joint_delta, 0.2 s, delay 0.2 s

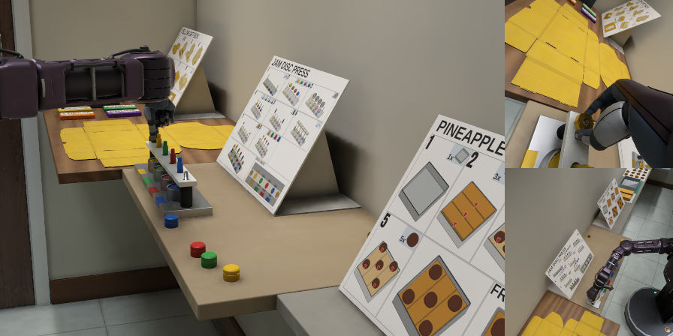R joints 89 10 -93 63 79 -51 19, 625 78 88, 0 0 -100, 78 63 0, 10, tips 12 23 104, 13 55 105, 5 37 56, -8 34 51, -18 34 46. Torso joints 581. Base. Camera -423 -1148 463, 72 63 -27, 66 -75 1

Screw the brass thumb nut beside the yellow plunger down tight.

R540443431530330360994490t506535483i508465481m500500498r500501497l500501498 T499 B500500500
